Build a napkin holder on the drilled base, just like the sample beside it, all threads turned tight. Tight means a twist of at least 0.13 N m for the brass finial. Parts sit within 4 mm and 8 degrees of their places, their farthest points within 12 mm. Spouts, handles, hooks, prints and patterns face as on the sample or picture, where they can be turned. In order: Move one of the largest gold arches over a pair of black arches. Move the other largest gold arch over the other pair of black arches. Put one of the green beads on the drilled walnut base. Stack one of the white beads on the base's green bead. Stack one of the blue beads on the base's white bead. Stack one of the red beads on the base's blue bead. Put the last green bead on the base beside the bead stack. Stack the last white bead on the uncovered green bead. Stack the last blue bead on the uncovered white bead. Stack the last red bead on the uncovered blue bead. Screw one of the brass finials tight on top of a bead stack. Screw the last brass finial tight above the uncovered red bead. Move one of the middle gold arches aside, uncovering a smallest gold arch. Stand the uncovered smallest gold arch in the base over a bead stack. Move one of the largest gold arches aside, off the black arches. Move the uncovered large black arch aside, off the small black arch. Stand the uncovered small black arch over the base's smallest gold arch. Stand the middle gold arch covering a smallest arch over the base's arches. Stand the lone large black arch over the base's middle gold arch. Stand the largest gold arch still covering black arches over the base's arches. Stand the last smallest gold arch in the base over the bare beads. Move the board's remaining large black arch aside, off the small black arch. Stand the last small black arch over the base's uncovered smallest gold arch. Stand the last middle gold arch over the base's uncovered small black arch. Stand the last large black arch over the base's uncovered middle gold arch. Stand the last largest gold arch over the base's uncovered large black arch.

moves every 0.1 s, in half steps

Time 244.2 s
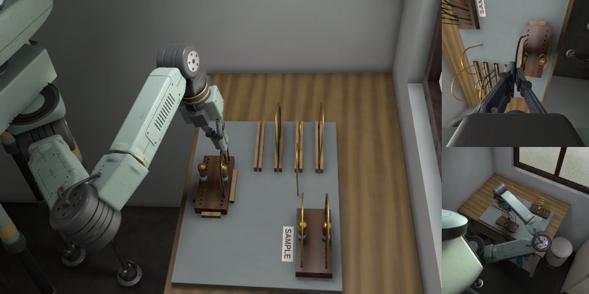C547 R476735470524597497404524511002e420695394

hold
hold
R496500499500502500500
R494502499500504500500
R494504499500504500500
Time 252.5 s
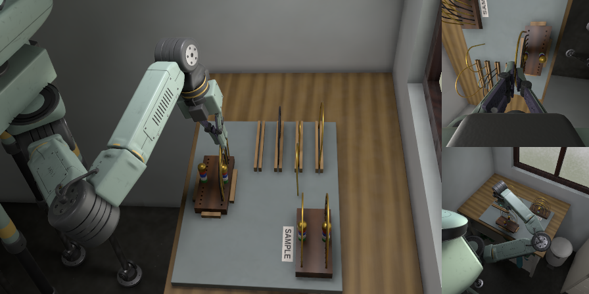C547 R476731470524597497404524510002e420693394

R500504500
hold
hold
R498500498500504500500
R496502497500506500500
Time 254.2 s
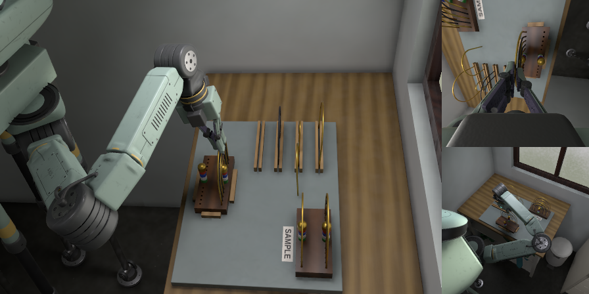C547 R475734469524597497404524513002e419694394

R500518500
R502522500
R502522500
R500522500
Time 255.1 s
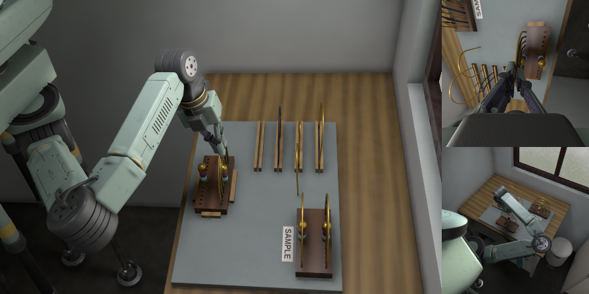C547 R475737469524597497404525513002e419696393

R500502500502500502508
R500500500
hold
R500496500
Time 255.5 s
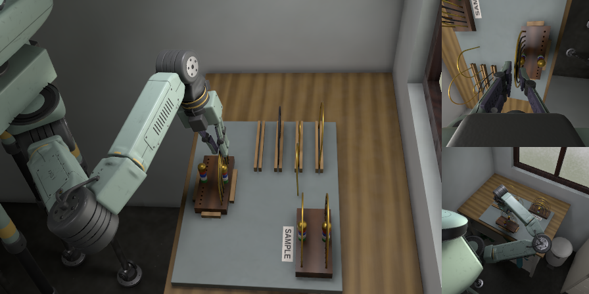C547 R475738469524597497404524513014e419696393

R498486502
R497472504498500500510
R513458519
R536448537
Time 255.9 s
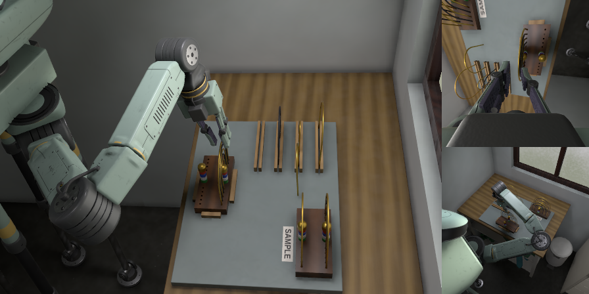C547 R476732471524597496404524513021e421692395

R554450549
R565454553
R573470555
R581488554500498498500
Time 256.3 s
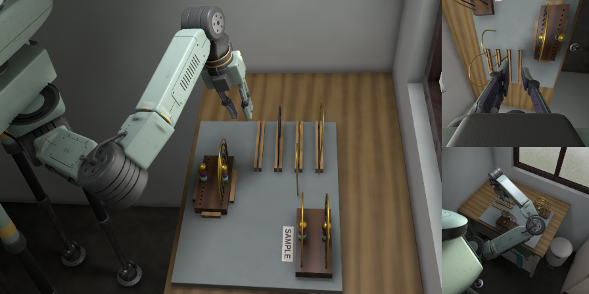C547 R491722484523597496404523513024e433685407

R586506553
R586516549
R584528542e553520553
R584540540
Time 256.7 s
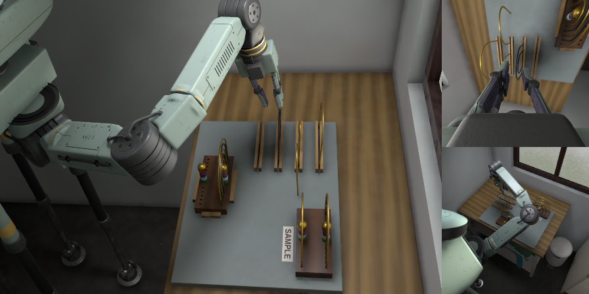C547 R508725493523597496403523512024e446686421

R574558530
R561570520500498498500
R543570510
R528564503
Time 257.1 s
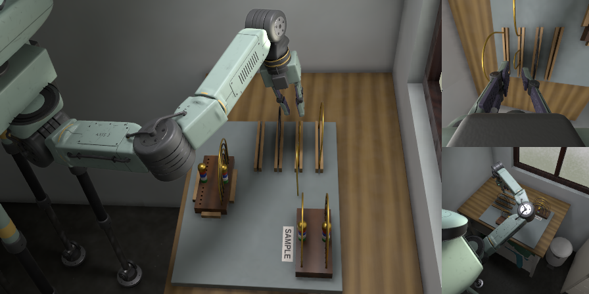C547 R521738498523597497403523511024e454693428

R515546499
R506526499
R502512500
R500504500
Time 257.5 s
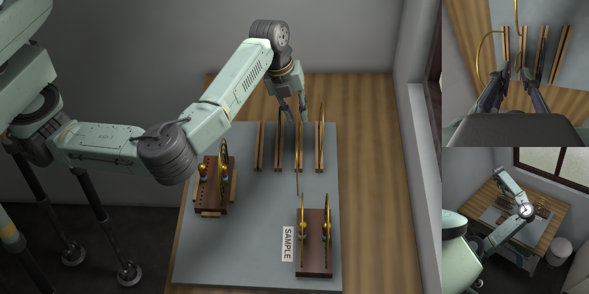C547 R523745498524597497404524511024e455696428

hold
hold
R502512500
R504524499
R506528499
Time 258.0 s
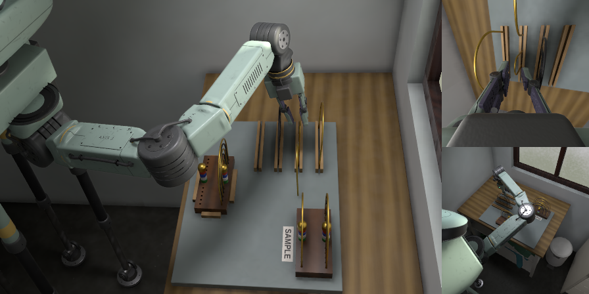C547 R523748498524597497404524511024e455697428

R504524499
R502514500
hold
hold
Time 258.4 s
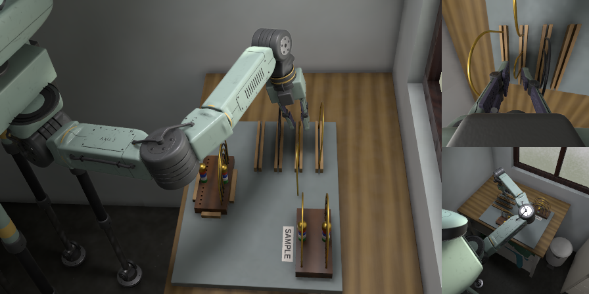C547 R524751498524597497404524511024e455699428

R500500500502500500476
hold
hold
hold
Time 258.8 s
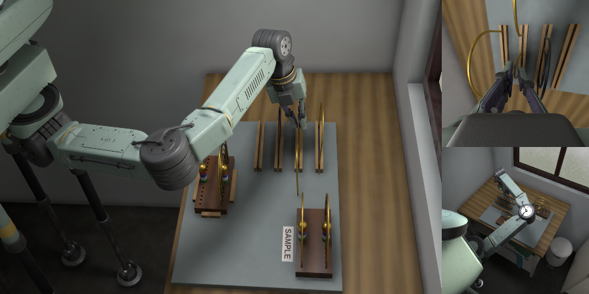C547 R524751498524597498404524512005e455699428

hold
hold
hold
hold
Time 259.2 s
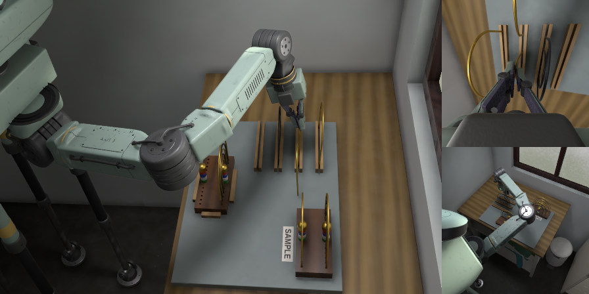C547 R524751498524597498404524512003e455699428

hold
hold
R500492500
R500476500
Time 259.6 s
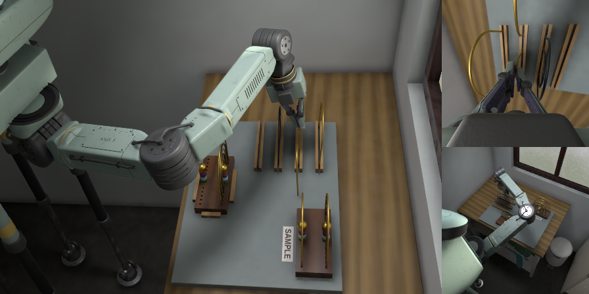C547 R524750498524597498404524512002e455699428

R496456499
R488434500
R480416500
R474408497
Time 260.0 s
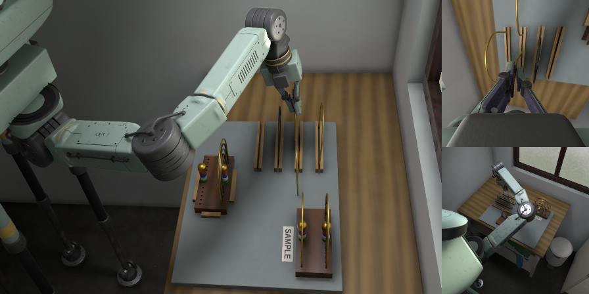C547 R521734498524597498404524511002e453692428

R469404494
R463404491
R457412482
R451426470e468472474
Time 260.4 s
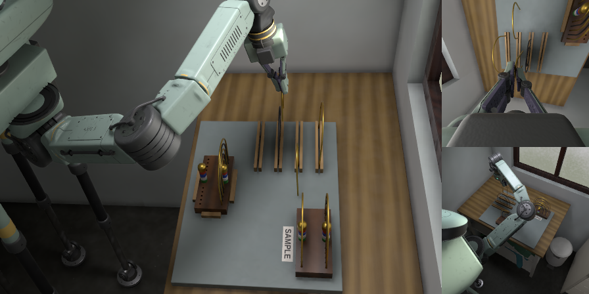C547 R512714495524597498404524511002e448682426

R441442458
R428462450
R417476445
R412490447
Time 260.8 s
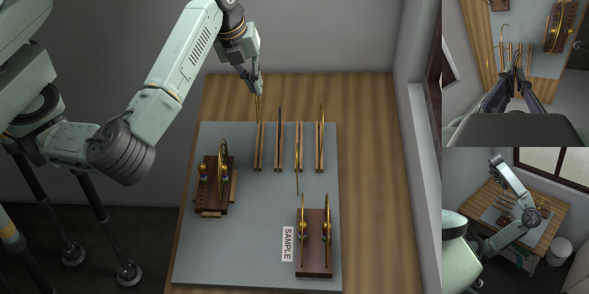C547 R498707485525597498404525511002e437678415

R410504450
R409516456500498502500
R407528462
R412540469
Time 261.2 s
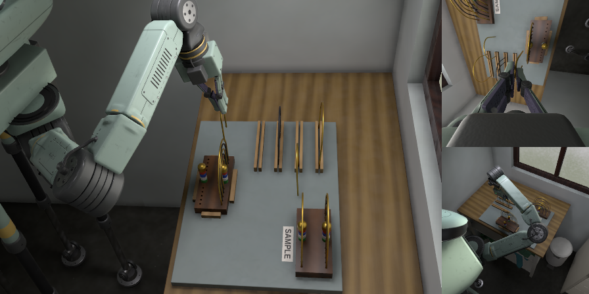C547 R476710475525597498404525511002e424682402

R419556476
R429572486e467544461
R448588494e479548470
R470598498e490550478
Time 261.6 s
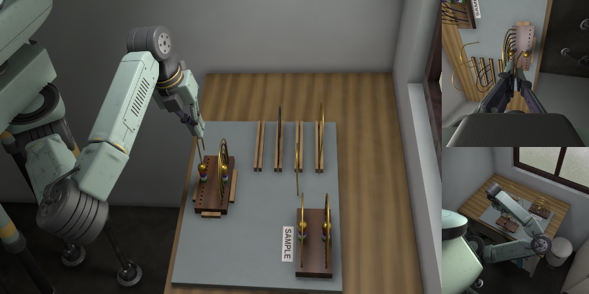C547 R463727472524597498404525511002e416690393

R490594498
R504580499
R506560499
R504538501
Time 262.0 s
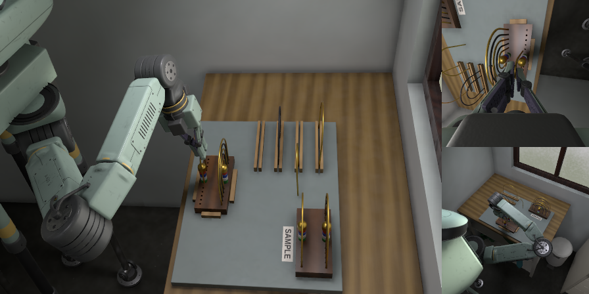C547 R463743472524597498403524511002e416699391

R500518500
hold
R500500500
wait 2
R498500500500504500500
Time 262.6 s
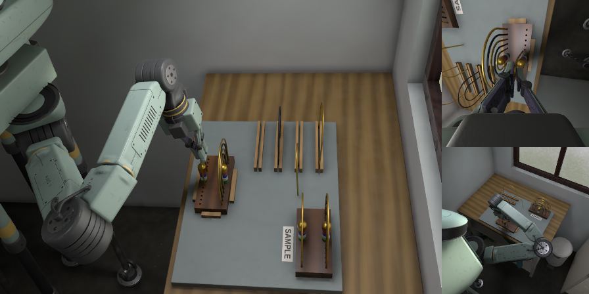C547 R463744472524597498404524511002e416700390

R494502499500506500500
R494504497500504500500
R496506497
R498506498
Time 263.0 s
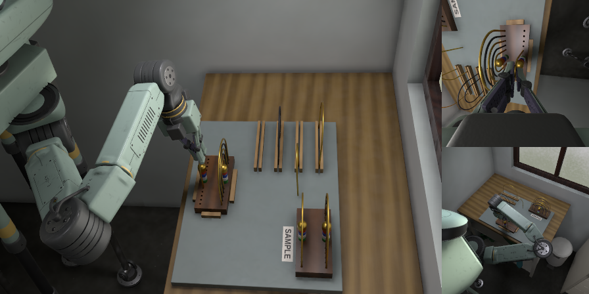C547 R462745471524597497404524513002e415700390

R498506500
R498508500
R500508500
R500506500
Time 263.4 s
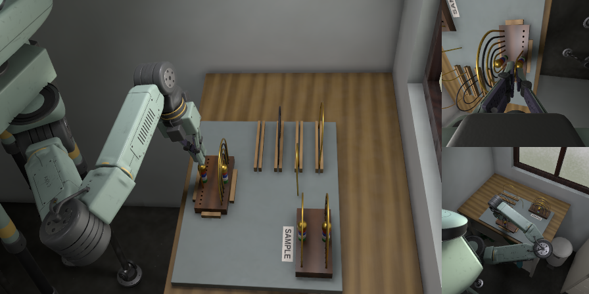C547 R462746471524597497404524513002e415700390

hold
hold
R500510500
R500518500
R500522500
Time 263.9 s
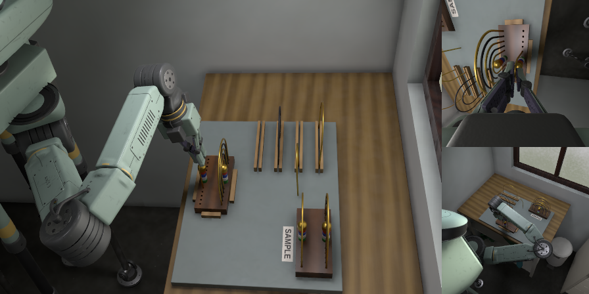C547 R462747471524597497404524513002e415701390

R502524500
R502526500
R500524500
R498522500
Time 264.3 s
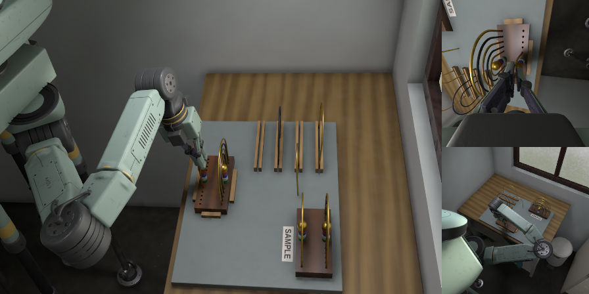C547 R462750471525597497404525514002e415702389

hold
hold
hold
R500510500
R500502500500500502510
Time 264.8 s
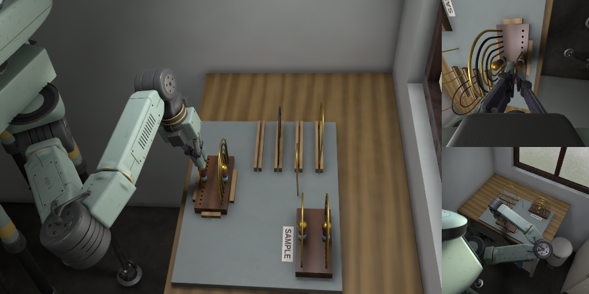C547 R462750471525597497404525514002e415702389

R500502500500500502508
R500500500
hold
R500496500
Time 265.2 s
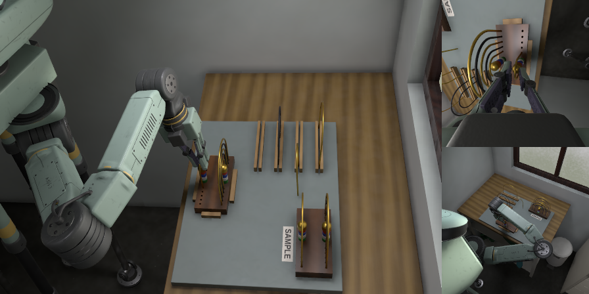C547 R462750471524597497404524514014e415702389

R498484502
R495468503500500500510
R504446511
R520430522
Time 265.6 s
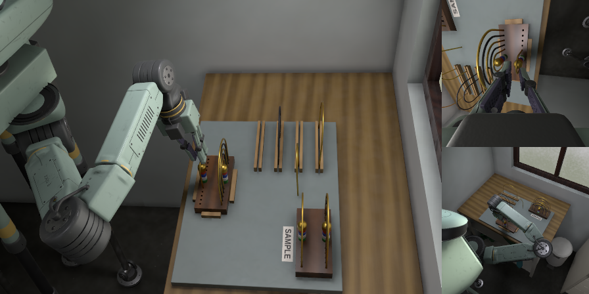C547 R462743472524597497404524514017e416698391

R544434537
R566446547
R581466554500498500500
R587484555e570486558
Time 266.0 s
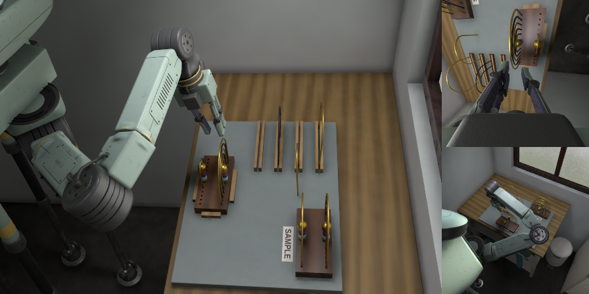C547 R472732480523597497404524513024e428689401

R593496554e570494560
R594506551500498498500e564498561
R595510549e558502560
R597512545e555508561
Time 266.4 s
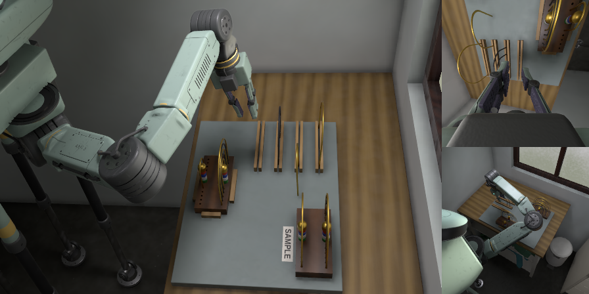C547 R495731493523597497403523512024e442688415

R586514539
R568516529
R542518516
R518520503
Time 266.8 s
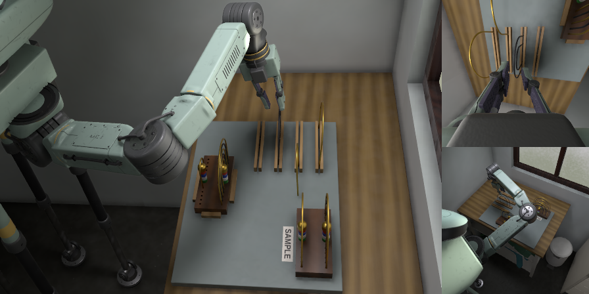C547 R510734500523597497403523512024e450690425

hold
hold
hold
R502514500
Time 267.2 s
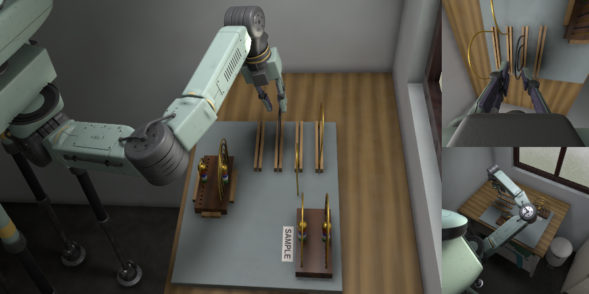C547 R510736500524597498404524512024e451691424

R504526499
R504528499
R504524499
R502516500
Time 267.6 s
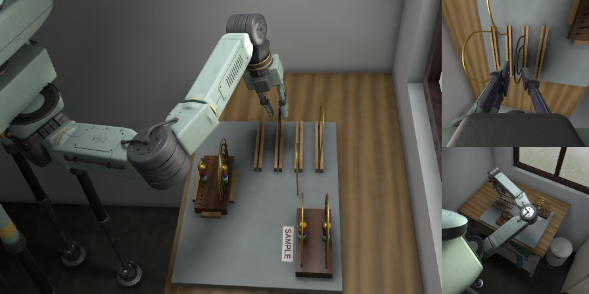C547 R511741500524597498404524512024e451693424

hold
R500500500
R500500500498498500476
hold
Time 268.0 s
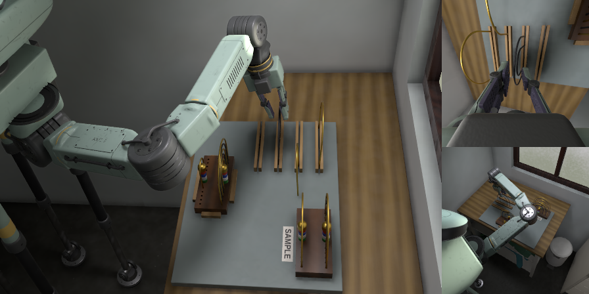C547 R511742500524597497404524511024e451693424

R500500500500500500500
hold
hold
hold
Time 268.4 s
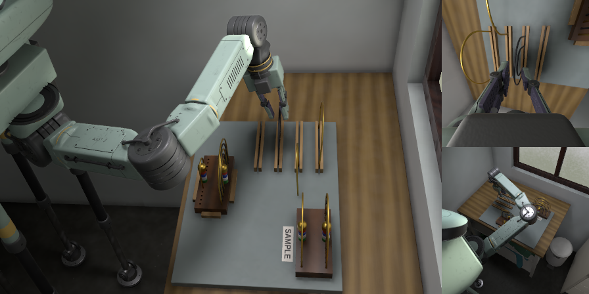C547 R511742500524597497404524511022e451693424

hold
hold
hold
hold
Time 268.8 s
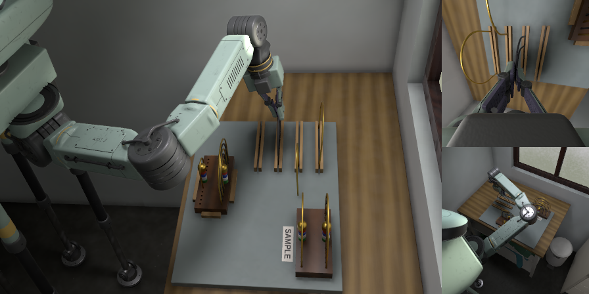C547 R511742500524597497404524511003e451693424

hold
hold
hold
hold
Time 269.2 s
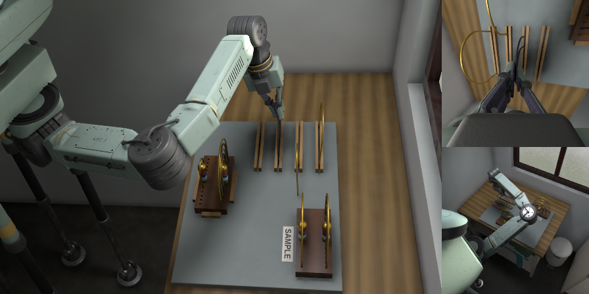C547 R511742500524597497404524511002e451693424

R500496500
R500484500
R502468500
R512458500498496500500
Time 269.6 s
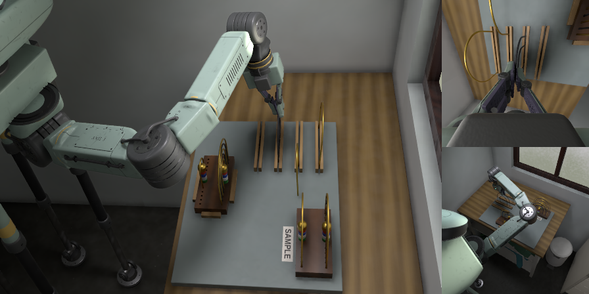C547 R511739500524597497404524511002e451692424

R524454501498490500500
R538462503
R546474503500496500500
R544502502500500498500
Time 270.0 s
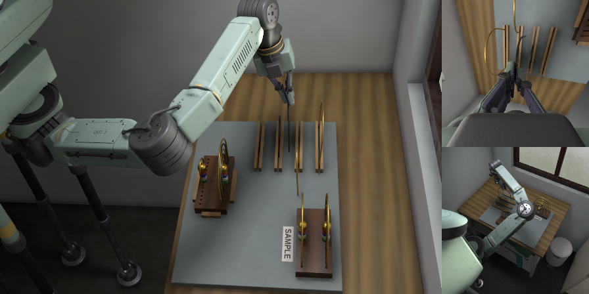C547 R519730500523597498403524506002e453689430

R534526502500506498500
R518532501
R504524501
R500512500
